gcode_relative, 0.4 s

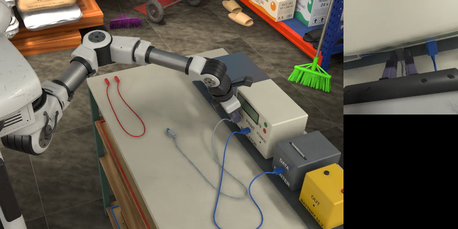R 863 -141 60, 42 -8 -90, -25 -97 -3, 17. Base. Camera -3 -925 999, 48 62 -63, 79 -61 0

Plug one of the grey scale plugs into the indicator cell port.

G91 G1 X-0.6 Y0.6 Z0.6 A0.0 B-0.1 C0.1 S29.0
